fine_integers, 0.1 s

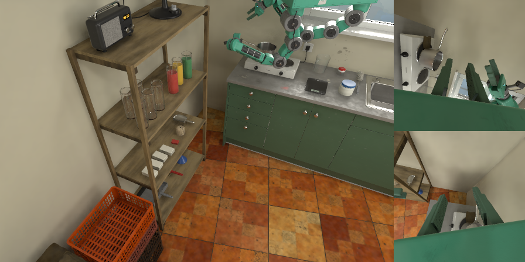R 393 398 1419, 48 57 -67, 88 -28 39, 57. L 265 501 1303, 87 -44 -20, 18 -9 98, 30. Base. Camera -1707 1168 2218, 72 -12 -69, -17 -99 -1
39350,39771,141858,-20916,-17992,-12047,5688,26515,50098,130255,15722,9643,7882,3010,0,0,0

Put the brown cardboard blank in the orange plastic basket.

39330,39806,141867,-20943,-18001,-12071,5688,26454,50138,130261,15715,9656,7905,3009,707,-1061,-1121
